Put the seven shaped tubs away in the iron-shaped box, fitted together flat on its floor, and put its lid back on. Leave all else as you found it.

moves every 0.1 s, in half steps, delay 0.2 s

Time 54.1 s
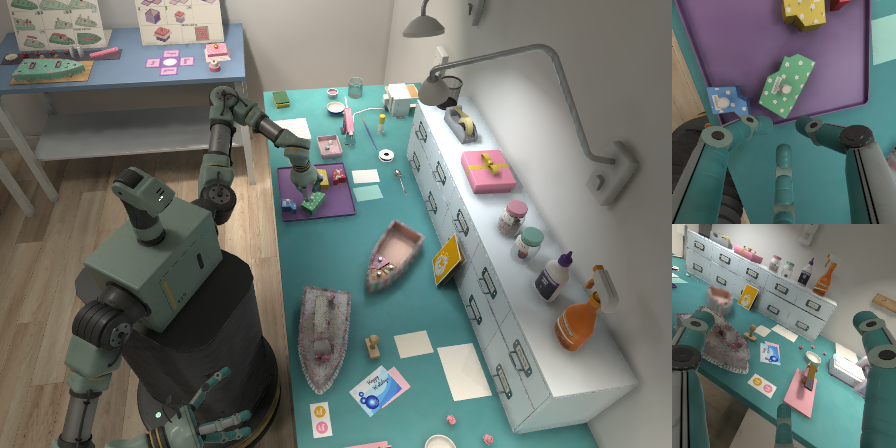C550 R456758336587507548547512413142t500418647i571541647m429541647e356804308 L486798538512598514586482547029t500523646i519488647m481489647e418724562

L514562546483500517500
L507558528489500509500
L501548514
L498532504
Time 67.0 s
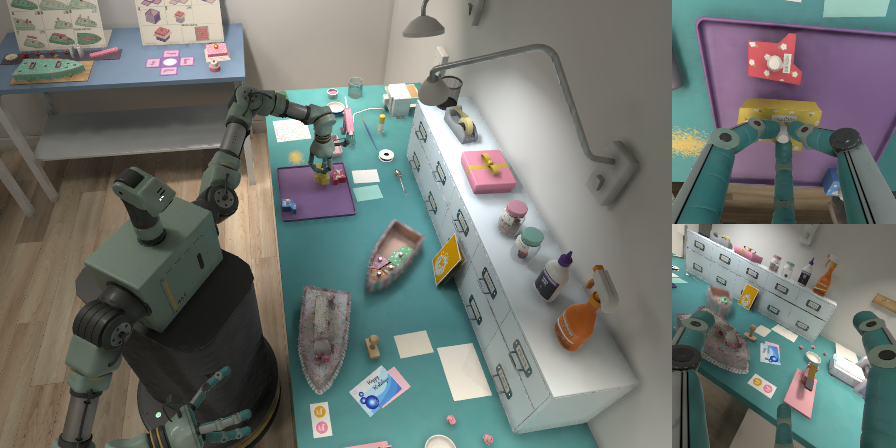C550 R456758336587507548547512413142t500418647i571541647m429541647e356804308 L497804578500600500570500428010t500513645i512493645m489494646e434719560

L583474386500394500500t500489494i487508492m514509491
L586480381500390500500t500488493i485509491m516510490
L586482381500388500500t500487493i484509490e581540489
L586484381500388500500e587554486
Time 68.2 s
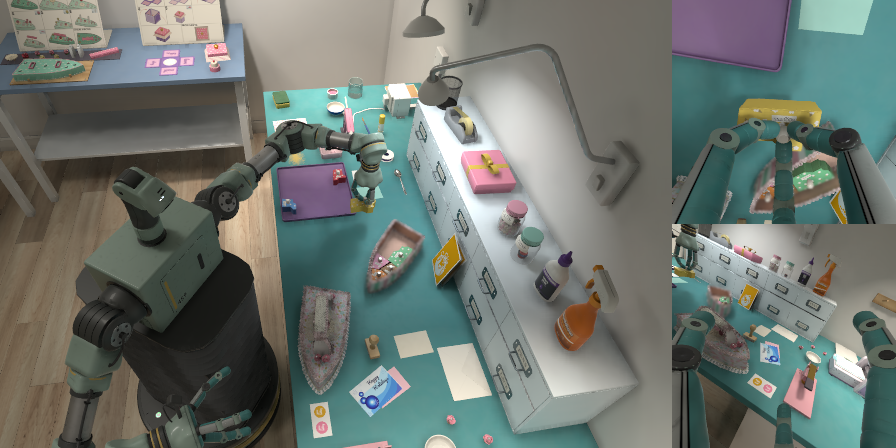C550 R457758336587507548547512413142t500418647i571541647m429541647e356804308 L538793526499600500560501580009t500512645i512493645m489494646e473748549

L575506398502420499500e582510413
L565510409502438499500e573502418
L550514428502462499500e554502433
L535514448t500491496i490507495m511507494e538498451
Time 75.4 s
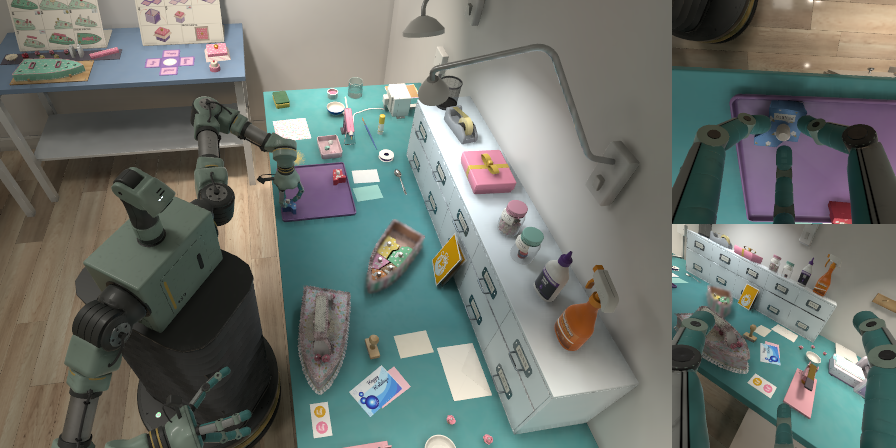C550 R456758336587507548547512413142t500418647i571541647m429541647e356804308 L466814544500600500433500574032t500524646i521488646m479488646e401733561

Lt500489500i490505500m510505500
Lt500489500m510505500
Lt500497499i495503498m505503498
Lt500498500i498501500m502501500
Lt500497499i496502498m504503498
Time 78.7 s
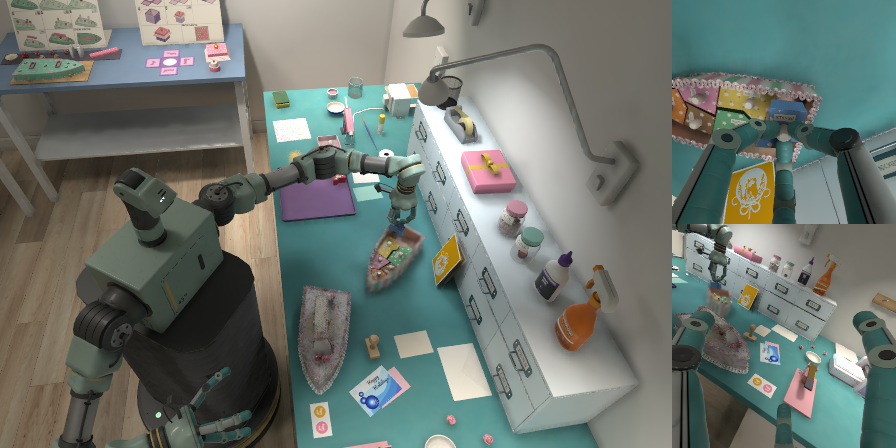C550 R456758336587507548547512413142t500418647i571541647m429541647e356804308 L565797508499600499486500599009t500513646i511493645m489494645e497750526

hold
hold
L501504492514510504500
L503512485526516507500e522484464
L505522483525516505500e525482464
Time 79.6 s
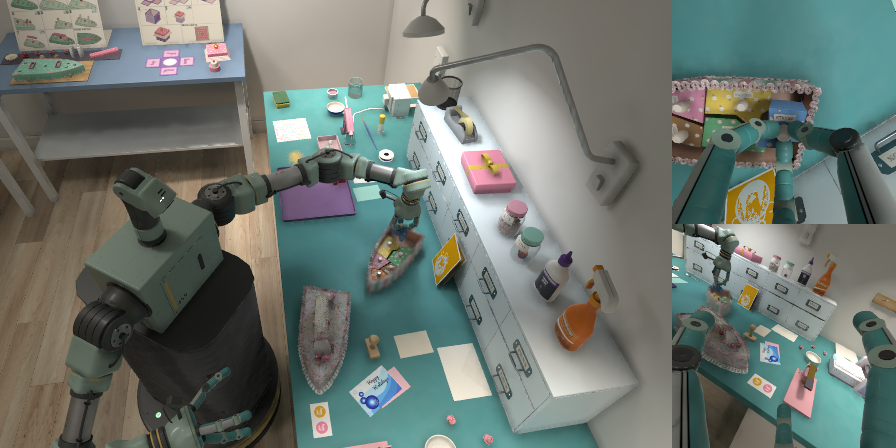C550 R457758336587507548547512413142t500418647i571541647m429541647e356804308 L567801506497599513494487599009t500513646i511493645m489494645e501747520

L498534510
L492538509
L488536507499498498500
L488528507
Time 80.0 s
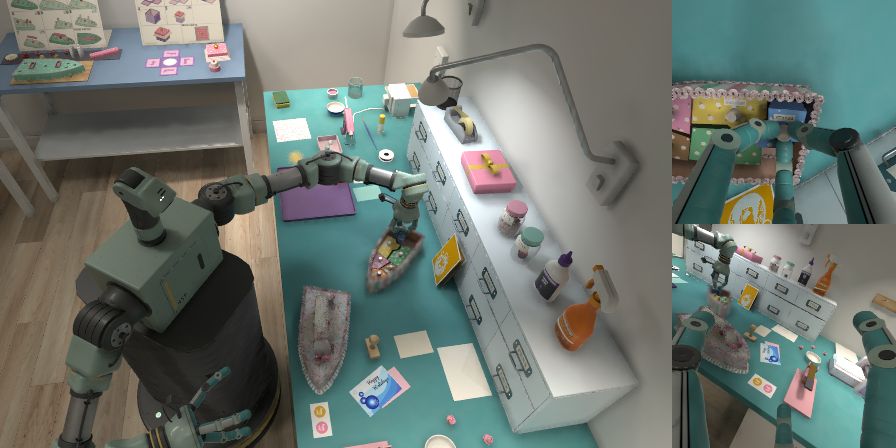C550 R456758336587507548547512413142t500418647i571541647m429541647e356804308 L567808508496599513494487599009t500513646i511493645m489494645e501750520

L491518502t500487493m517508490
hold
hold
hold
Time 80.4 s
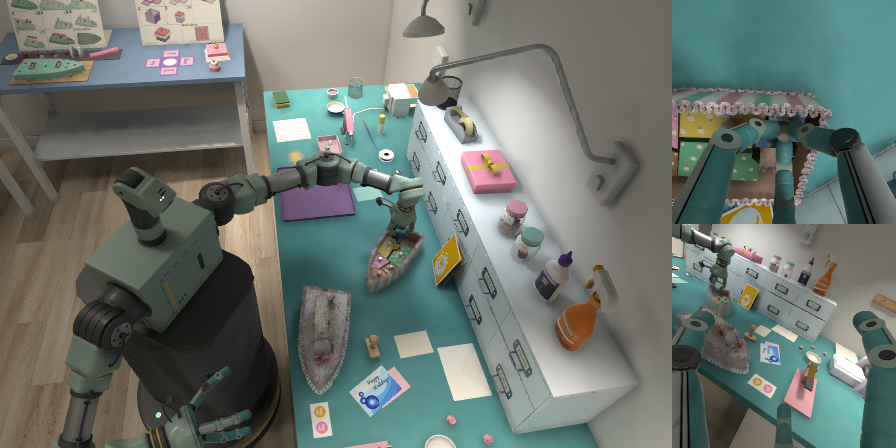C550 R456758336587507548547512413142t500418647i571541647m429541647e356804308 L565813509497599512493488599009t500513646i511493646m490494645e499753522

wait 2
Lt500493496i491506495m509504495
Lt500499500i499500500m501500500
Lt500502500i501499500m499499500
Lt500503500i502499500m498499500
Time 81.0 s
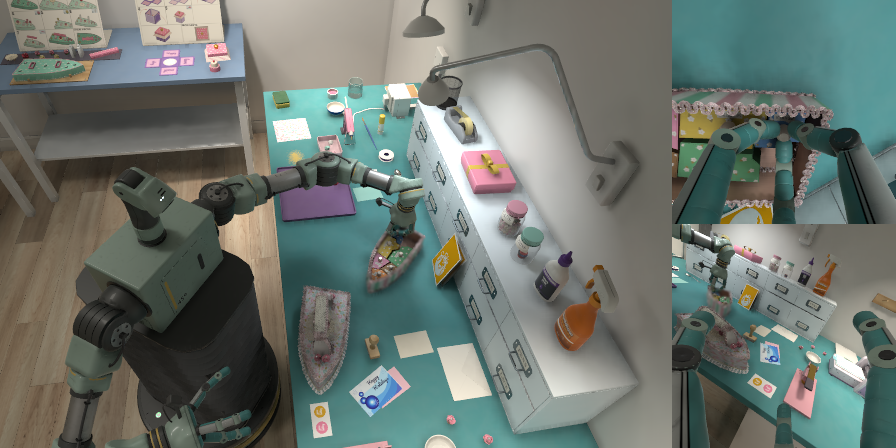C550 R456758336587507548547512413142t500418647i571541647m429541647e356804308 L565813509497599512493488599010t500513646i511493646m489494646e499753522

Lt500504499i503498499m497498499
Lm497498500
L498498501t500503500i502499500
hold
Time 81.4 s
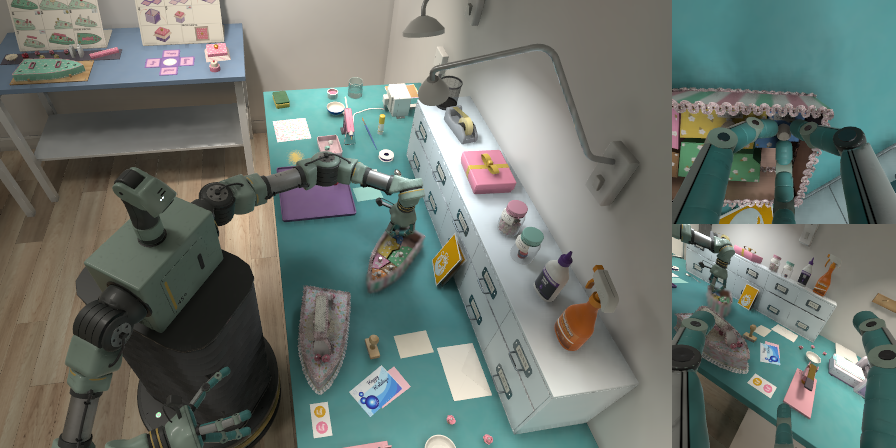C550 R456758336587507548547512413142t500418647i571541647m429541647e356804308 L565813509497599512493488599016t500516645i514492646m487492645e499753522

Lt500502501
hold
Lt500503501
hold
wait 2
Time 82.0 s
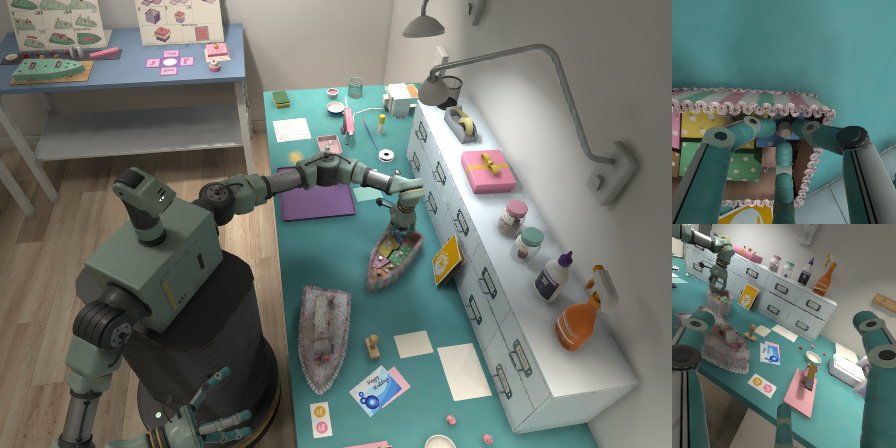C550 R456758336587507548547512413142t500418647i571541647m429541647e356804308 L565813509497599512493488599020t500518646i515491646m485491646e499753522

L497494500
L497478500
L497456503497500500500t500501501
L495424504489500496500t500499500m499500500
L489406512481498489500t500499500i501499500m498499500
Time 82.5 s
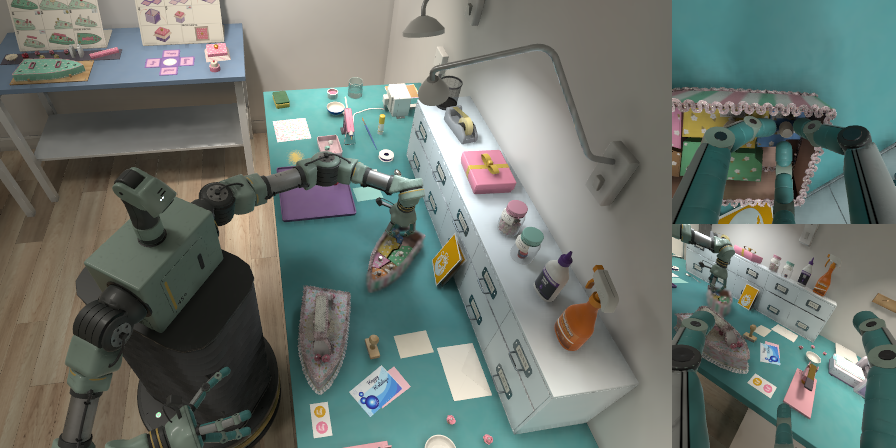C550 R456758336587507548547512413142t500418647i571541647m429541647e356804308 L565812509497599512493487599021t500520646i515491646m485491646e499753522

L468416534490492478500i502499501
L450442559501486466500t500501501m498499501
L432466578514480457500
L419478597520476448500t500501500
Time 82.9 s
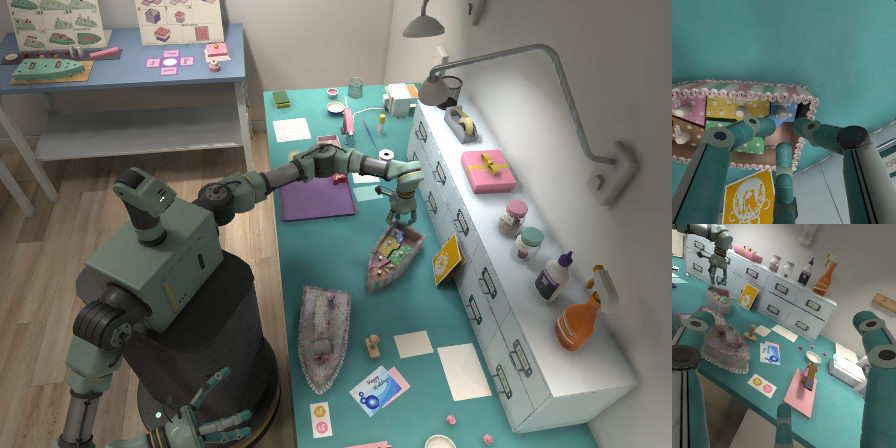C550 R457758336587507548547512413142t500418647i571541647m429541647e356804308 L564799511503600505491495599022t500519646i516490646m484491646e495748529

L406484607523472443500
L397488617520470445500
L392492618516470453500e340450578
L393498622511470466500e350458557
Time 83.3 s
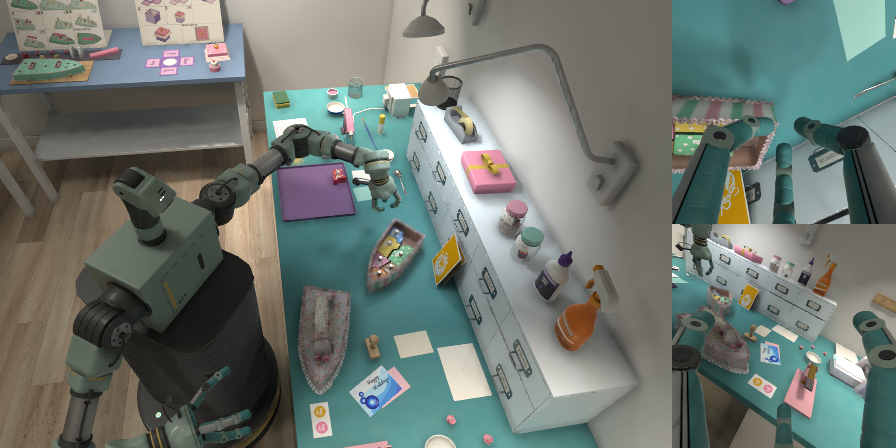C550 R456758336587507549548512413142t500418647i571541647m429541647e356804308 L552795527529594518475489596025t500520647i517490647m482490647e473745550

L396500623504470476500
L399504626498468491500
L401504626494466502500
L406506620493468508500
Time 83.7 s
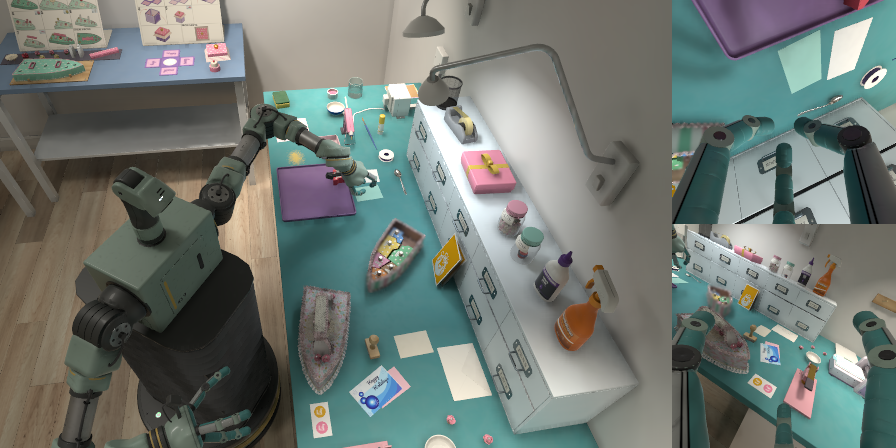C550 R456758336587507548548512413142t500418647i571541647m429541647e356804308 L534794548546583533456489589025t500520646i517490647m482490647e445737561

L416504606493470511500
L435502581495478509500
L454500558496484508500
L474500531
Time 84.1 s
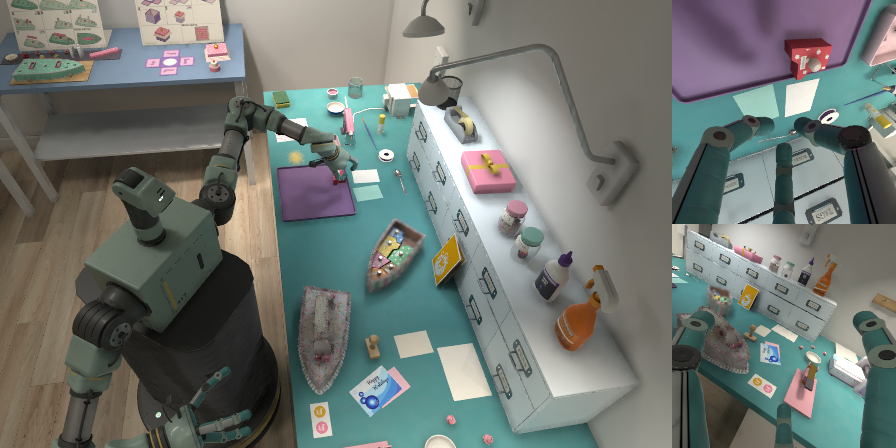C550 R456758336587507548548512413142t500418647i571541647m429541647e356804308 L518795569538585538440491580025t500520646i517490647m482490647e429733563

L487498513500496503500
hold
hold
hold
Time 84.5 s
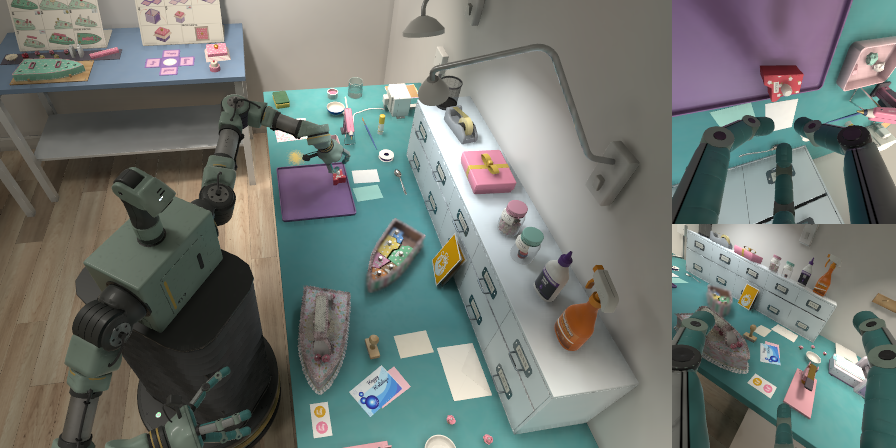C550 R456758336587507548547512413142t500418647i571541647m429541647e356804308 L512796577532587538435490575025t500520646i517490647m482490647e425732563

hold
L499506508491500508500t500503500i504498500m497498500
L502516519479500519500e528510500
L504528530466500531500t500503500
L506538539453500538500
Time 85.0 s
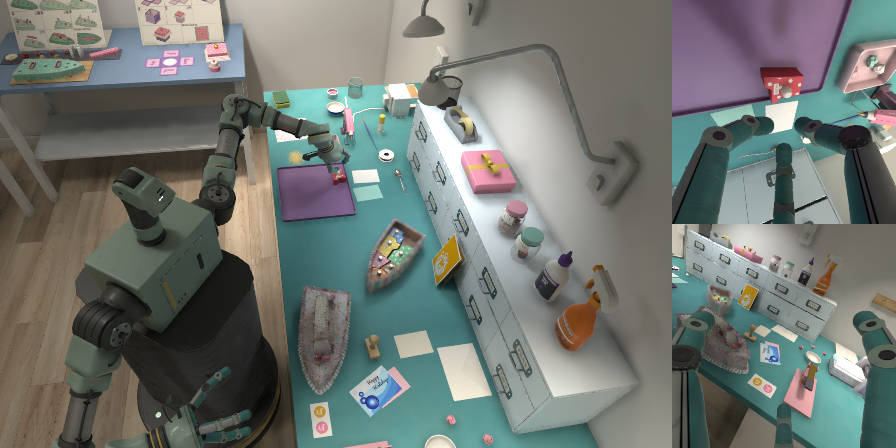C550 R456758336587507548547512413142t500418647i571541647m429541647e356804308 L512797577529588536435491575027t500522646i519489647m481489647e425732563

L506548539452500539500
L505556535454500535500
L503558523467500526500
L501552514481500515500
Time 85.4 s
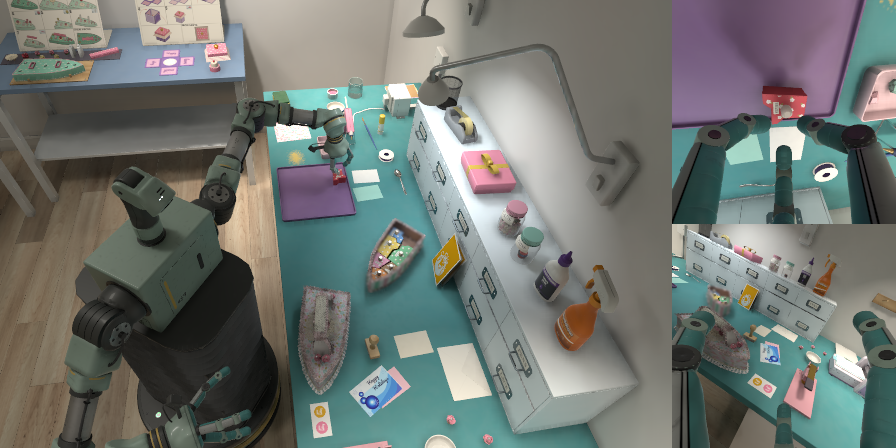C550 R456758336587507548547512413142t500418647i571541647m429541647e356804308 L513804583509599512436497577032t500524646i521488647m479488647e437734563

L499538506
hold
hold
L497498500
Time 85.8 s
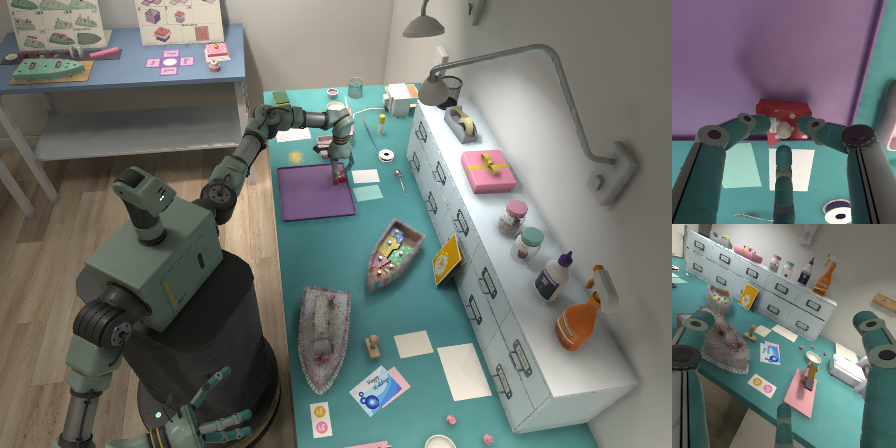C550 R457758336587507548547512413142t500418647i571541647m429541647e356804308 L513813585500600500437500577032t500524646i521488647m479488647e449738560

hold
hold
Lt500492500i493504500m508505500
Lt500498500i498501499m503502499
Lt500494498i491505496m509505496
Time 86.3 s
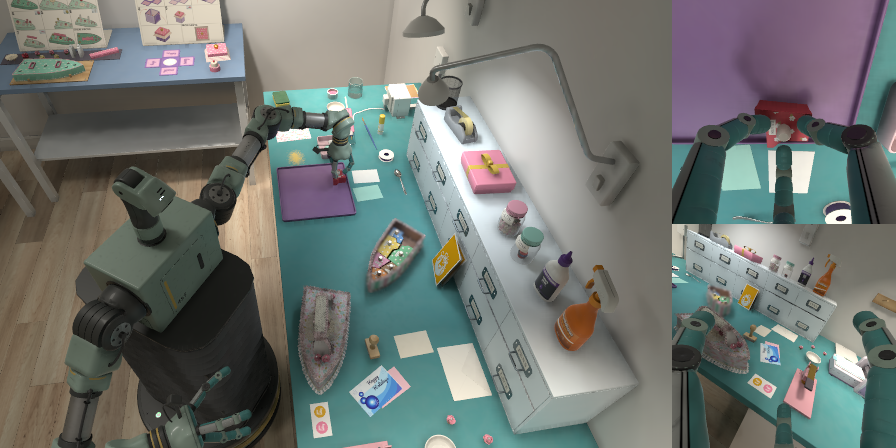C550 R456758336587507548547512413142t500418647i571541647m429541647e356804308 L513814585500600500437500577032t500524646i521488647m479488647e449739560

Lt500495500i495503500m505503500
Lt500496501i498501501m503502501
Lt500497501i499500502
Lt500498500i499501500
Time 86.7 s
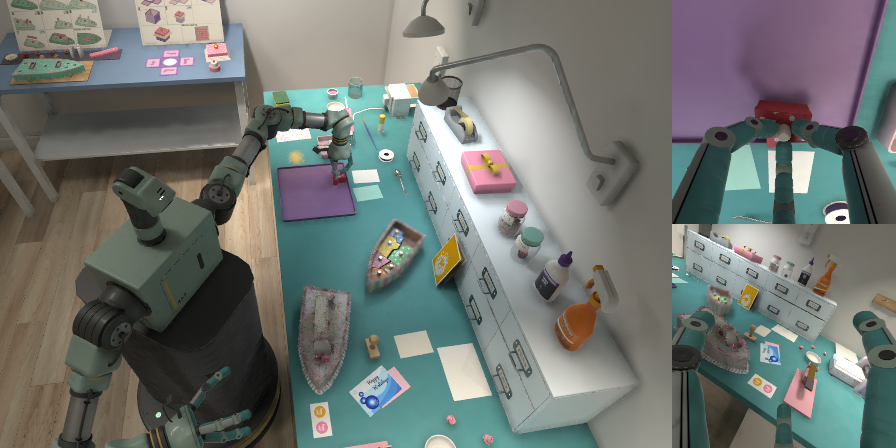C550 R456758336587507548547512413142t500418647i571541647m429541647e356804308 L513814585500600500437500577016t500516646i514492645m487493646e449739560

Lt500494497i492505496m508505496
Lt500497500i497502500m502501500
Lt500496498i495503498m506503497
Lt500491496i489506494m512506494
Lt500486492i482510488m518510488
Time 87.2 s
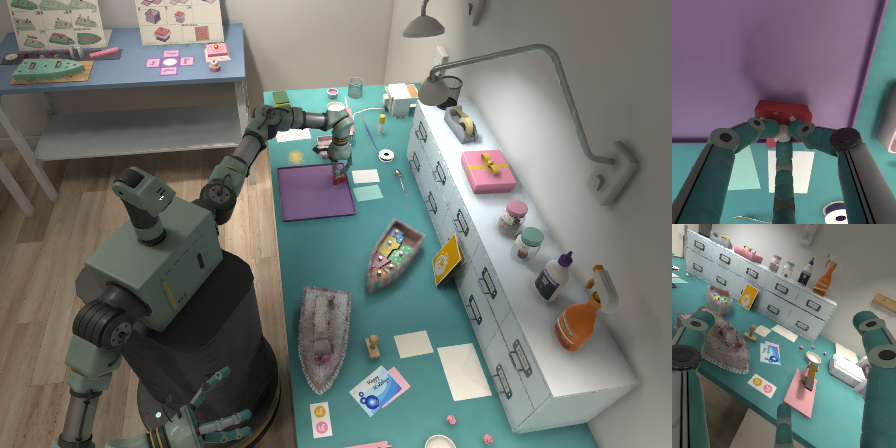C550 R456758336587507548547512413142t500418647i571541647m429541647e356804308 L513814585500600500437500577012t500514646i513493646m489494646e449739560

L497486500t500487493i483509489m517510489
L497468500t500487493i483510489
L499438496500502500500
L504410489499508498500
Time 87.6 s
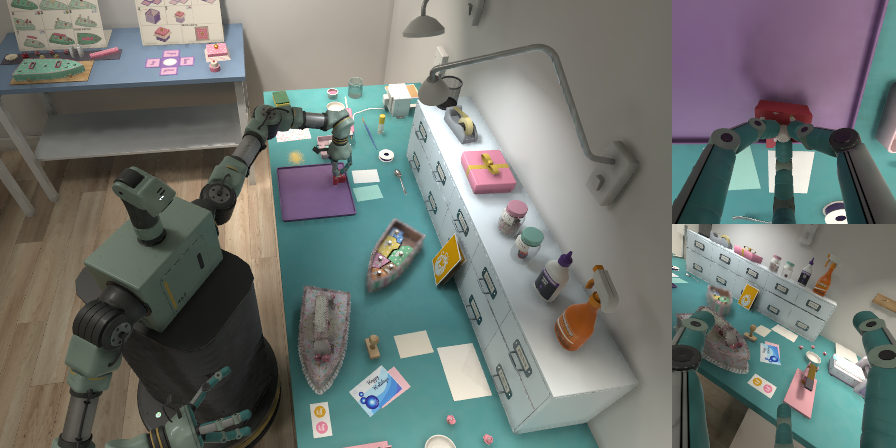C550 R456758336587507548547512413142t500418647i571541647m429541647e356804308 L513814585500600500437500577009t500513646i512493646m490494646e449739560

L520402468499526498500e505480496
L544420436500554500500e524494491
L567448405500580500500
L583468386500598500500
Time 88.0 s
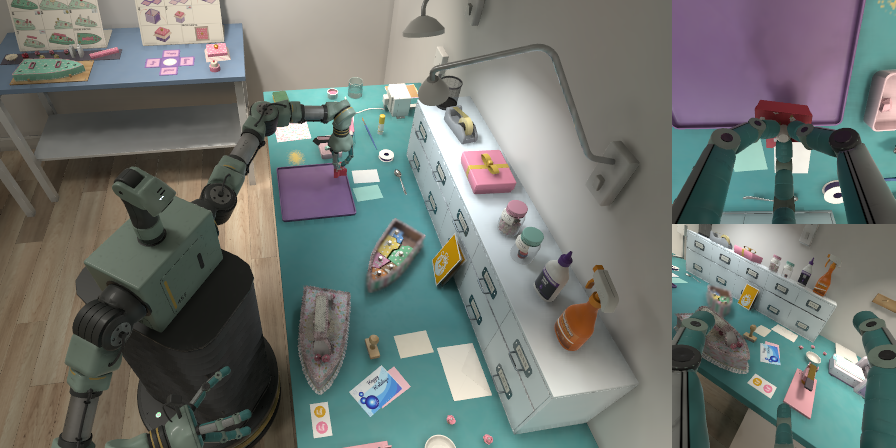C550 R456758336587507548547512413142t500418647i571541647m429541647e356804308 L514801584500600500440500580009t500513646i512493646m490494646e448735560

L586478381500604500500
L587482378500606500500
L585484377500604500500
L587486375499604498500
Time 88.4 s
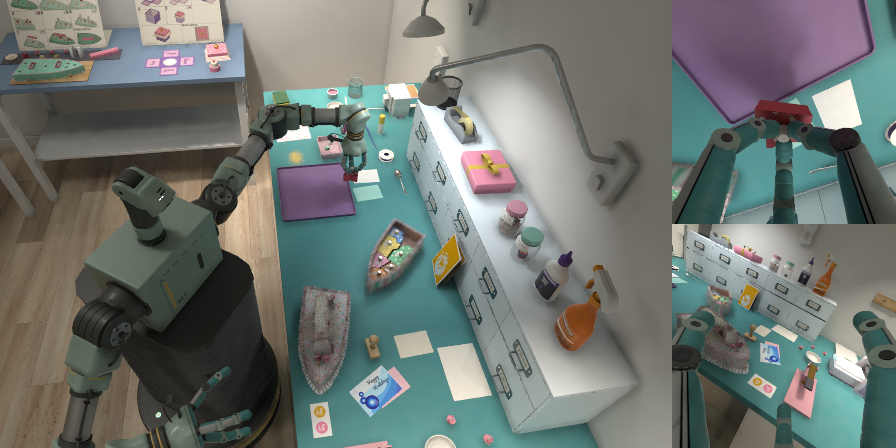C550 R457758336587507548547512413142t500418647i571541647m429541647e356804308 L527794566500600500489500599009t500513646i512493646m490494646e457737557

L587490375499604498500
L587496375499604498500
L587500375500604500500e603526417
L587502375500602500500e598504411
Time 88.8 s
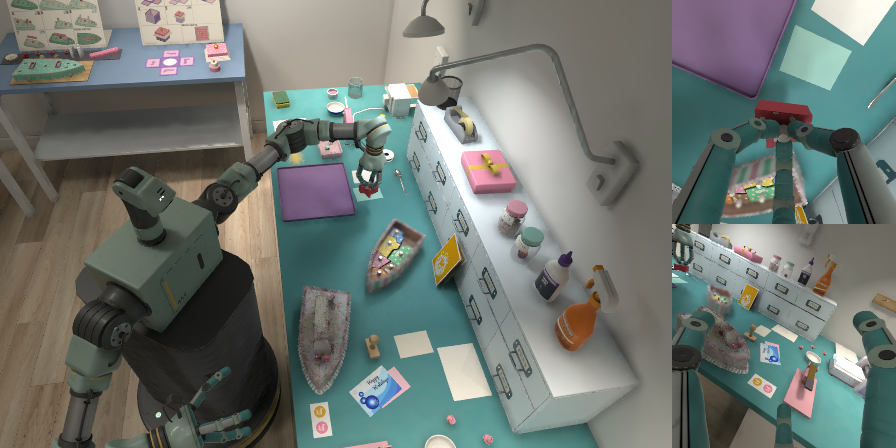C550 R456758336587507548547512413142t500418647i571541647m429541647e356804308 L543792545500600499549501587009t500513646i512493646m490494646e474746549

L585502380502600499500e591484409
L582502382500596497500
L575506393500584497500
L567512402499566498500
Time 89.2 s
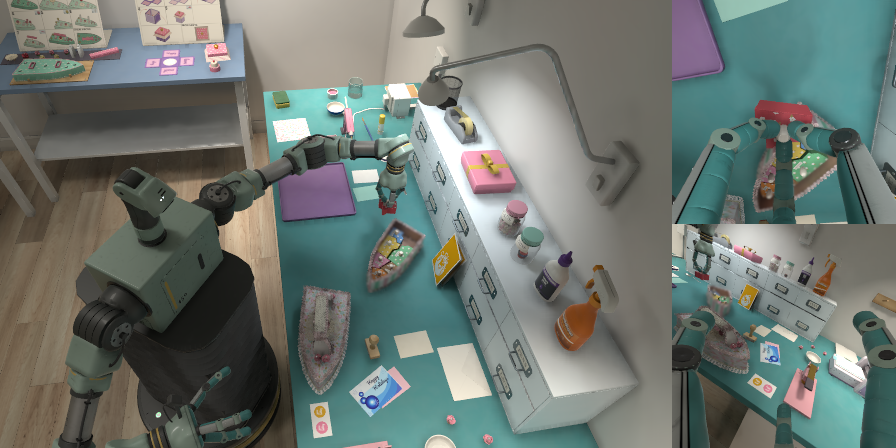C550 R457758336587507548547512413142t500418647i571541647m429541647e356804308 L558793524499600499590501544009t500513646i512493646m490494646e491748534

L554514420500544500500
L542514440
L524510463500510497500
L511504481500502497500
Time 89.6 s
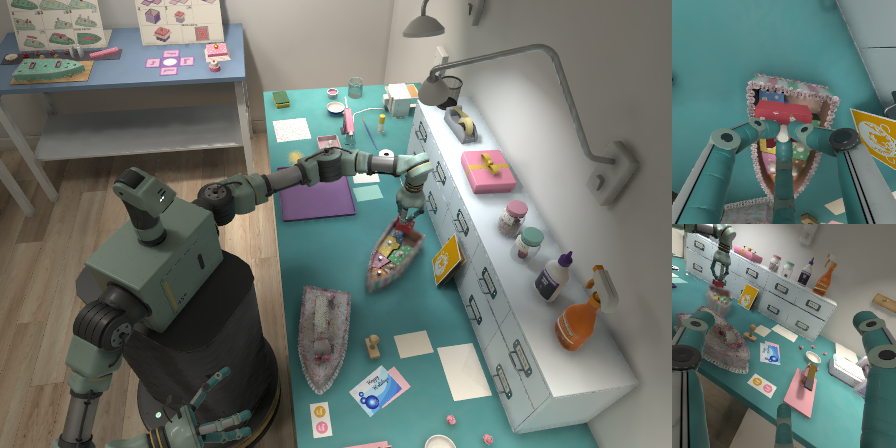C550 R456758336587507548547512413142t500418647i571541647m429541647e356804308 L571795507499600499600501502009t500513646i512493646m490494646e503747518

hold
hold
hold
hold
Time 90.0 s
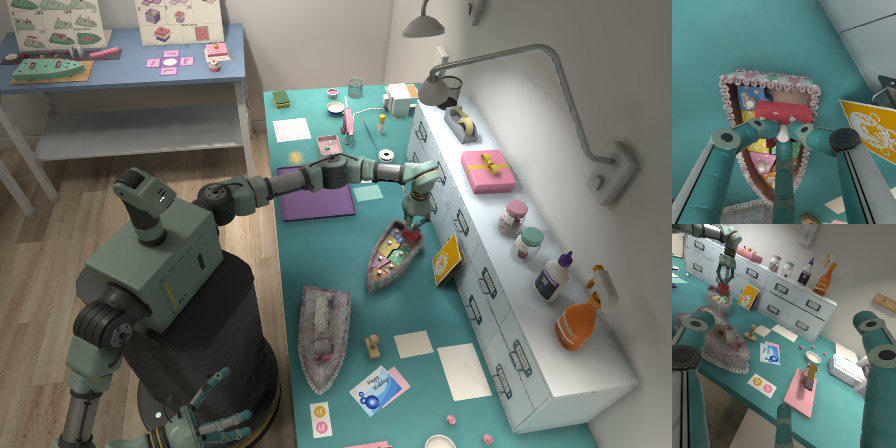C550 R456758336587507548547512413142t500418647i571541647m429541647e356804308 L575797502500600500600500498009t500513646i512493646m490494646e505747513

L493506498508494488500e486510527
L489516496515490477500
L486526496515490477500
L492528499
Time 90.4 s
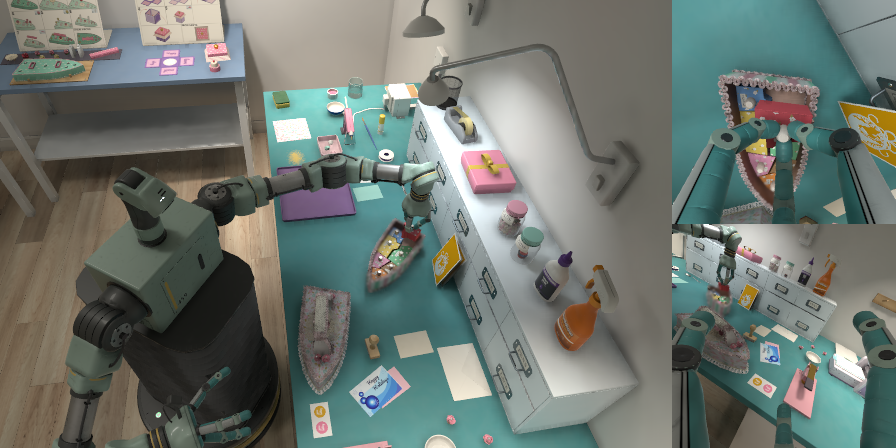C550 R457758336587507548547512413142t500418647i571541647m429541647e356804308 L575798502503600502600497499009t500513646i512493646m490494646e505747513

L503526500
L511522501
L511516501
L506512501
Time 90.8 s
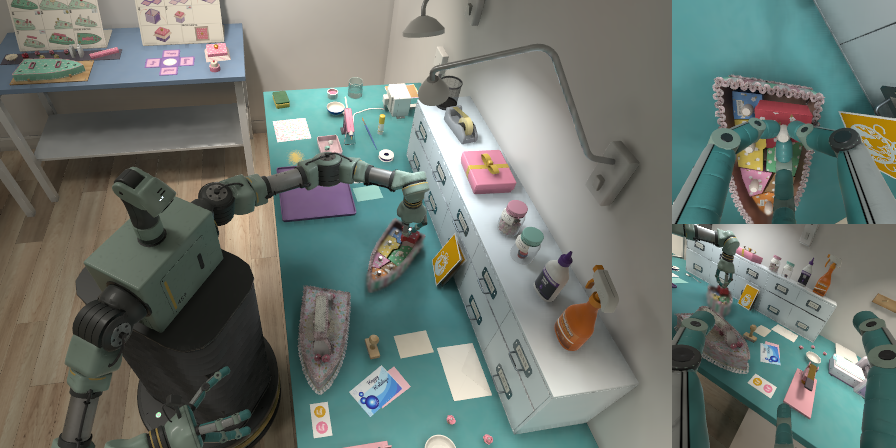C550 R456758336587507548547512413142t500418647i571541647m429541647e356804308 L574803502511599508599489503009t500513646i512493646m490494646e501751520

L501512502
L498514501
L500520503
L500524503500502500500
